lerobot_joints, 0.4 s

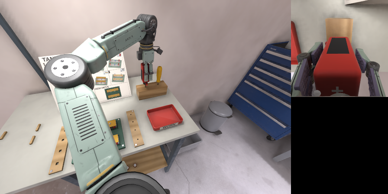R joints -21 115 84 77 -112 -100 -149, 756 -199 156, 1 0 -100, 100 0 1, 62. Torso joints 601. Base. Head -18 43. Camera 235 -26 486, 70 -23 -68, -31 -95 0
{"j1.pos": -21.3, "j2.pos": 114.6, "j3.pos": 84.3, "j4.pos": 76.6, "j5.pos": -112.5, "j6.pos": -100.1, "j7.pos": -148.6, "grip.pos": 51, "t1.pos": 600.8, "forward.pos": 0.0, "left.pos": 0.0, "turn_left.pos": 0.0, "pan.pos": -17.9, "tilt.pos": 42.5}

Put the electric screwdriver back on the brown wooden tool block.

{"j1.pos": -19.8, "j2.pos": 116.9, "j3.pos": 82.4, "j4.pos": 72.1, "j5.pos": -113.5, "j6.pos": -104.0, "j7.pos": -147.1, "grip.pos": 51, "t1.pos": 600.8, "forward.pos": 0.1, "left.pos": 0.1, "turn_left.pos": 0.0, "pan.pos": -17.9, "tilt.pos": 42.5}
